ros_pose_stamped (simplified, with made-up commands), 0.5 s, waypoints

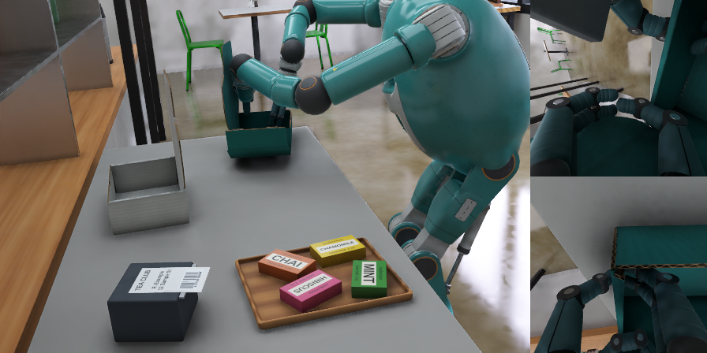R 478 -119 34, 31 4 -95, 1 100 5, 4, tips 0 -9 142, 12 12 146, -12 11 146. L 557 -159 102, 2 -77 -63, 4 64 -77, 0, tips 0 6 127, 12 -9 131, -12 -9 131. Base. Camera 443 1693 550, 4 -93 -35, -100 -1 -8
right_pose: {position: {x: 0.4784, y: -0.1188, z: 0.0344}, orientation: {x: 0.010, y: 0.987, z: 0.024, w: 0.157}}
right_gripper: {position: 0.0038}
right_thumb: {thumb_x: 0.0000, thumb_y: -0.0095, thumb_z: 0.1424}
right_index: {index_x: 0.0115, index_y: 0.0119, index_z: 0.1458}
right_middle: {middle_x: -0.0115, middle_y: 0.0108, middle_z: 0.1460}
left_pose: {position: {x: 0.5568, y: -0.1591, z: 0.1016}, orientation: {x: 0.012, y: 0.904, z: -0.427, w: 0.019}}
left_gripper: {position: 0.0000}
left_thumb: {thumb_x: 0.0000, thumb_y: 0.0058, thumb_z: 0.1275}
left_index: {index_x: 0.0115, index_y: -0.0086, index_z: 0.1308}
left_middle: {middle_x: -0.0115, middle_y: -0.0086, middle_z: 0.1307}
base: {forward: 0.0000, left: 0.0000, turn_left: 0.000}

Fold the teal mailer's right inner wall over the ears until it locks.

right_pose: {position: {x: 0.4803, y: -0.1181, z: 0.0266}, orientation: {x: 0.010, y: 0.987, z: 0.025, w: 0.157}}
right_gripper: {position: 0.0000}
right_thumb: {thumb_x: 0.0000, thumb_y: 0.0065, thumb_z: 0.1339}
right_index: {index_x: 0.0115, index_y: 0.0027, index_z: 0.1425}
right_middle: {middle_x: -0.0115, middle_y: -0.0068, middle_z: 0.1371}
left_pose: {position: {x: 0.5576, y: -0.1578, z: 0.0777}, orientation: {x: 0.012, y: 0.902, z: -0.432, w: 0.014}}
left_gripper: {position: 0.0102}
left_thumb: {thumb_x: 0.0000, thumb_y: 0.0194, thumb_z: 0.1347}
left_index: {index_x: 0.0115, index_y: -0.0080, index_z: 0.1305}
left_middle: {middle_x: -0.0115, middle_y: -0.0081, middle_z: 0.1304}
base: {forward: -0.0001, left: 0.0001, turn_left: 0.000}
